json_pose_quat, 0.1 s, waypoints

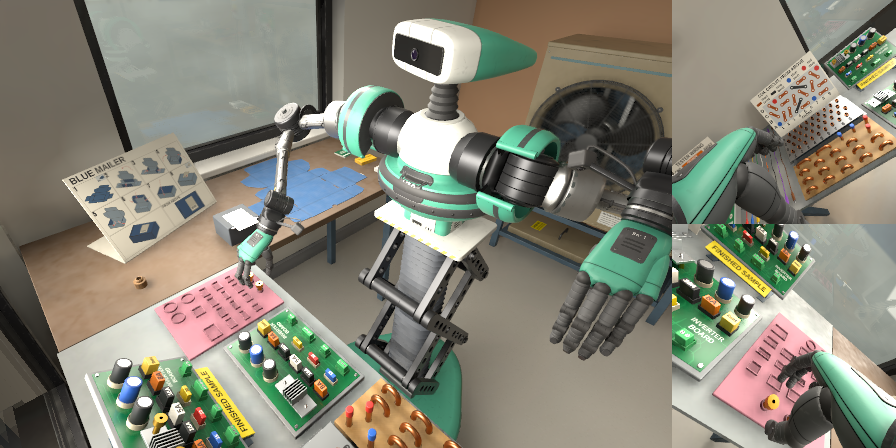R 392 -272 53, 0 0 -100, 100 1 0, 51, tips 15 14 125, 24 79 126, 6 79 126, -10 40 66, -21 39 59. L 296 420 394, 0 -1 -100, -100 0 0, 96, tips 15 12 123, 21 -106 124, 4 -106 125, -13 -107 122, -28 -104 102. Base. Camera 775 449 783, -56 -60 -57, -73 69 0
{"right": {"position": [0.392, -0.272, 0.053], "rotation": [0.002, -0.702, -0.712, 0.000], "gripper": 0.051, "thumb": [0.015, 0.014, 0.125], "index": [0.024, 0.079, 0.126], "middle": [0.006, 0.079, 0.126], "ring": [-0.010, 0.040, 0.066], "little": [-0.021, 0.039, 0.059]}, "left": {"position": [0.296, 0.420, 0.394], "rotation": [0.003, 0.708, -0.706, 0.002], "gripper": 0.096, "thumb": [0.015, 0.012, 0.123], "index": [0.021, -0.106, 0.124], "middle": [0.004, -0.106, 0.125], "ring": [-0.013, -0.107, 0.122], "little": [-0.028, -0.104, 0.102]}, "base": [0.000, 0.000, 0.000]}

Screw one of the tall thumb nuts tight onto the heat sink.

{"right": {"position": [0.392, -0.272, 0.047], "gripper": 0.036, "thumb": [0.015, 0.023, 0.125], "index": [0.024, 0.070, 0.126], "middle": [0.006, 0.070, 0.126]}, "left": {"position": [0.297, 0.420, 0.394], "rotation": [0.000, 0.707, -0.707, 0.000]}}
